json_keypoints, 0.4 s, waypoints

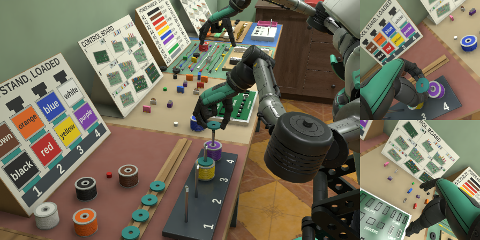R 553 -302 1027, -1 0 -100, 100 -1 -1, 96, tips 15 -12 123, 23 106 124, 6 106 125, -10 40 67, -21 39 60. L 465 135 932, 0 1 -100, -100 -1 0, 33, tips 15 -21 124, 24 -69 125, 6 -69 125, -10 -42 56, -22 -42 51. Base. Camera 279 1048 1436, 26 -84 -47, -96 -30 0
{"right": {"points": [553.3, -302.5, 1146.8, 494.7, -301.8, 1027.1, 610.7, -302.7, 1026.5], "thumb": [15.0, -12.3, 123.0], "index": [23.3, 105.5, 124.3], "middle": [6.1, 106.3, 125.3], "ring": [-10.0, 40.2, 66.5], "little": [-21.0, 38.7, 59.9]}, "left": {"points": [465.0, 133.8, 1052.1, 438.8, 135.0, 932.0, 491.5, 135.4, 932.1], "thumb": [15.1, -21.1, 124.4], "index": [23.6, -68.7, 125.2], "middle": [6.3, -68.8, 125.3], "ring": [-10.0, -42.3, 56.0], "little": [-21.9, -41.9, 50.8]}, "base": [0.0, 0.0, 0.000]}

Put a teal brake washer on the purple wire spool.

{"right": {"points": [553.3, -302.7, 1146.9, 494.7, -302.0, 1027.2, 610.7, -302.8, 1026.6], "thumb": [14.9, -12.0, 123.1], "index": [23.1, 105.6, 124.3], "middle": [5.9, 106.3, 125.3], "ring": [-10.1, 40.5, 66.4], "little": [-20.7, 38.6, 60.0]}, "left": {"points": [464.5, 133.5, 1043.9, 445.7, 134.7, 923.8, 483.8, 135.0, 923.9], "thumb": [16.1, -35.0, 121.5], "index": [22.7, -62.3, 124.4], "middle": [6.2, -62.1, 123.3], "ring": [-10.5, -41.8, 56.6], "little": [-21.6, -41.9, 50.6]}, "base": [0.0, 0.1, 0.000]}
